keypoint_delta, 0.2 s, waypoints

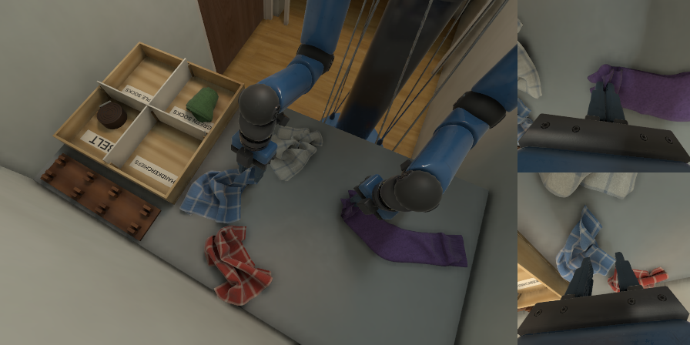R -46 615 252, -13 97 -20, 82 -1 -57, 39. L 235 678 189, -16 97 20, 60 25 -76, 5. Base. Camera 731, -4 93 37, 100 4 0

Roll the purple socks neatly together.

R500500500 L509499488489495515494495508 B500500500
